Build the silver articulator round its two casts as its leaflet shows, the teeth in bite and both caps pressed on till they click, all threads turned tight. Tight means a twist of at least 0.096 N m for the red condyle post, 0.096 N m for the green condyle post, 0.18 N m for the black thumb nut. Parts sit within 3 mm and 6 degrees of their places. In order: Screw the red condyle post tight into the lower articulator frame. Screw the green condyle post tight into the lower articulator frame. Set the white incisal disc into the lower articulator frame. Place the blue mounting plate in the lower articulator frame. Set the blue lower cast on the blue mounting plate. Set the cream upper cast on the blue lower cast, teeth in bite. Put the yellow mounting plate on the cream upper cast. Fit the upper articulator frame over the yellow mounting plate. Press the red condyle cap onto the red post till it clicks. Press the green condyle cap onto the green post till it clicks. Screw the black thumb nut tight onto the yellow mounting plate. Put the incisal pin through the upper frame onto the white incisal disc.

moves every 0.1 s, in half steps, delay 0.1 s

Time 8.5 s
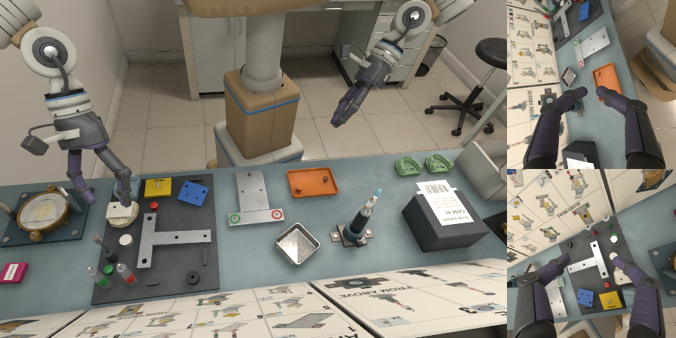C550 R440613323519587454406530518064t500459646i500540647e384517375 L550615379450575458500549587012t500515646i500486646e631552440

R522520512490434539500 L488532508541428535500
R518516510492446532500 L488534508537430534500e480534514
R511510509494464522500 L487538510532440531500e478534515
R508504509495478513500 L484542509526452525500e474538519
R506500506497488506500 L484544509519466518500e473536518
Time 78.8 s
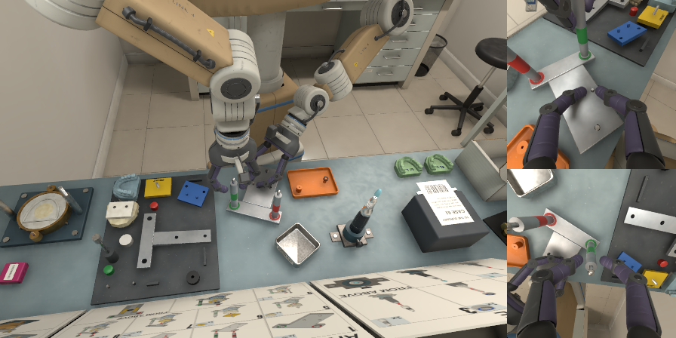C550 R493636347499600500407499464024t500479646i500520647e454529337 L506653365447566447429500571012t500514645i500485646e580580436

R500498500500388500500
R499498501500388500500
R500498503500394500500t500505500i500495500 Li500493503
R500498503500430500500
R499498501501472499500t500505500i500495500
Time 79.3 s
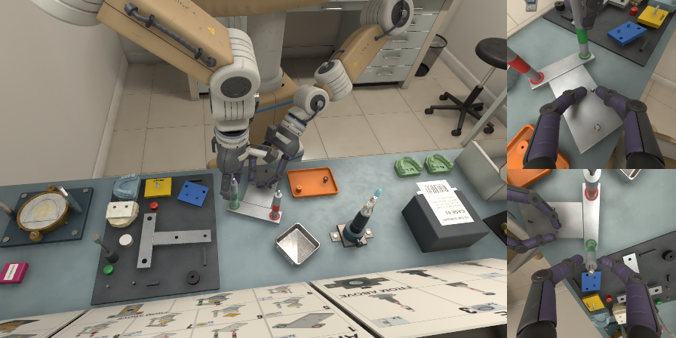C550 R492636347500600499479499402023t500480646i500519647e456527337 L506653365447566447429500571012t500514645i500485646e580580436

Rt500505500i500495500
R499498501500500500500t500505500i500495500
Rt500501500i500499500
Rt500505497i500492496
Rt500510495i500484493
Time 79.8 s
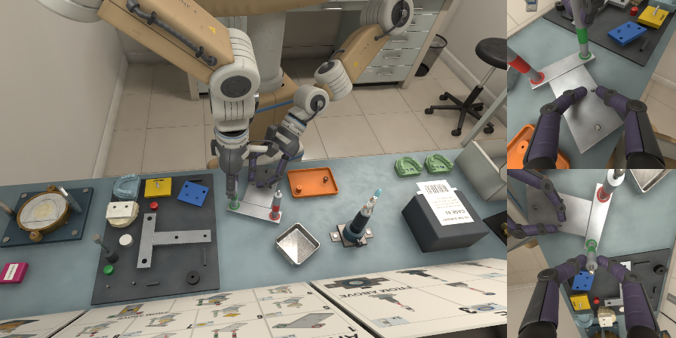C550 R492636347500600500492500400012t500486646i500514647e456527337 L506653365447566447429500571012t500514646i500486647e580580436

Rt500513494i500480491 Lt500509503
Ri500482492
Rt500513495i500482492
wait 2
R499496501500546500500
R499496501500590500500
R499496501500614500500
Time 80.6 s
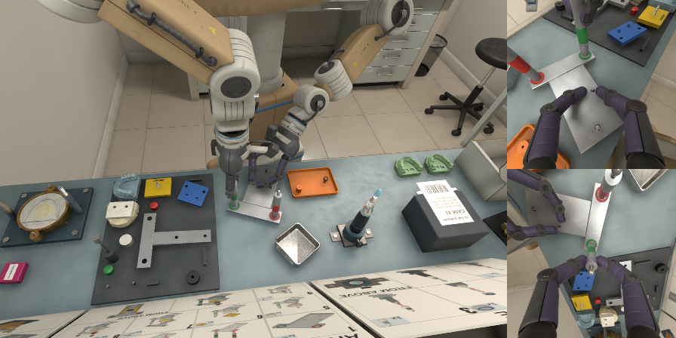C550 R493636347500600500481500402010t500486646i500513646e456527337 L506653365447566447429500571012t500514646i500486647e580580436

R499496501500612500500 Li500493503
R499496501500614500500
R499498501499612501500
R499498501499612501500
R499496501500614500500 Lt500508504
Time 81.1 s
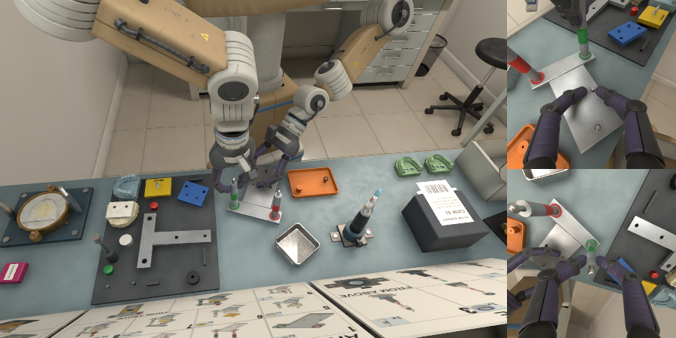C550 R492637347500600500407500464010t500486646i500513646e451533338 L506653365447566447429500571012t500514646i500486647e580580436

R499498501500614500500
R499498501500612500500
R497496503499612501500 Lt500509503
R497496503500614500500e496512504
R499498501500612500500 Li500494502
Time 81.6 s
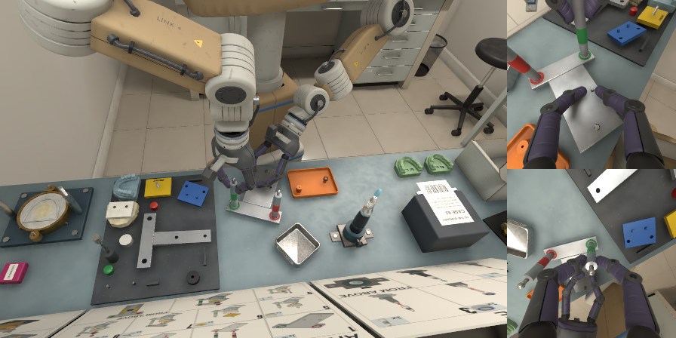C550 R492636348500600500421500562010t500486646i500513646e448539339 L506653365447566447429500571011t500513646i500485647e580580436

R499498501500612500500 Lt500509502
R499496501500612500500
R497496503500614500500
R498498504500612500500
R500498503500614500500
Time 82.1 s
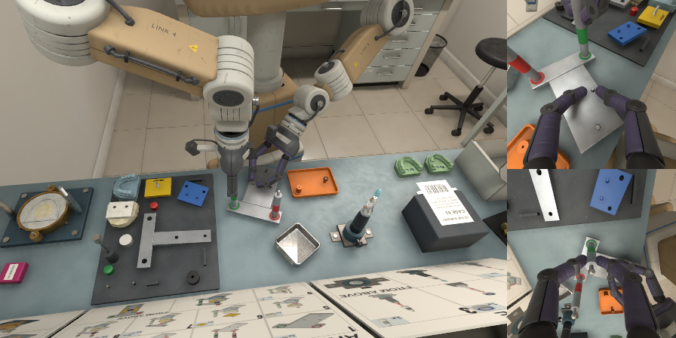C550 R493637347500600500510500599010t500486646i500513646e445543341 L506653365447566447429500571012t500514646i500486647e580580436

R500496503500612500500e503500500
R500496503500614500500
R500498503500614500500e501498499
R500498503501614499500e501496499
R500496503501614499500 Li500494502
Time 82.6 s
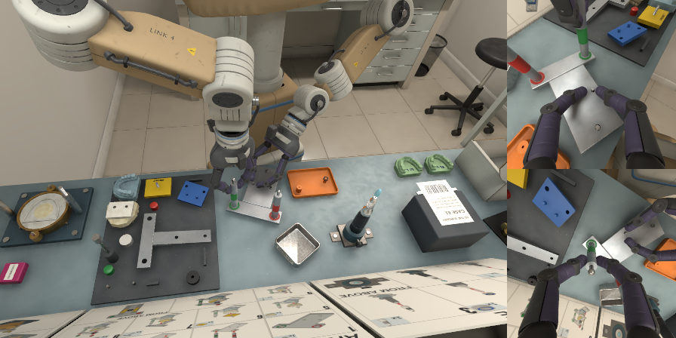C550 R493637347500600500590500544010t500486646i500513646e445545342 L506653365447566447429500571012t500514646i500486647e580580436

R499496501500614500500e501498499
R500498503500614500500
R500496503500612500500e504496499
R499496501500614500500e503494497
R499498501500608500500t500510496i500486494 Lt500508503
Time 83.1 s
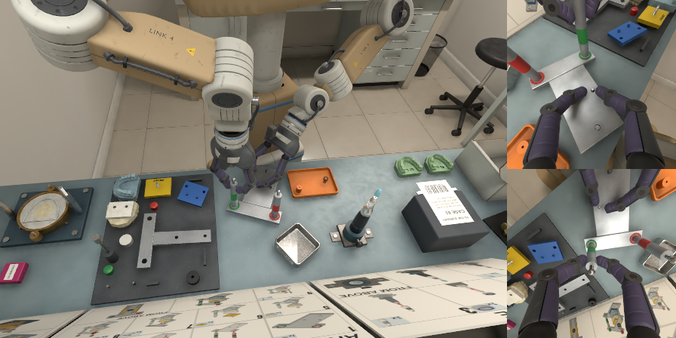C550 R492637347500600500585500447010t500487646i500513646e445545342 L506653365447566447429500571012t500514646i500486647e580580436

R499496501500570500500t500503499i500495499
Rt500499500i500501500
Rt500497500i500503500
Rt500495500i500505500
Rt500494499i500506499
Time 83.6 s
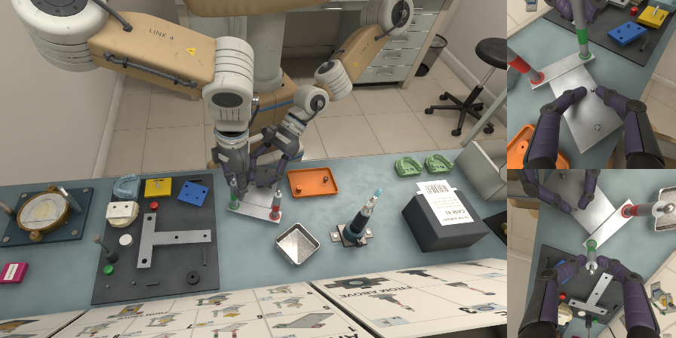C550 R492637347500600500547500412014t500484646i500515647e445545342 L506653365447566447429500571012t500514646i500486647e580580436

Rt500496500i500504500
Ri500502500
R500498503500492500500
R500498503500456500500
R500498503500414500500
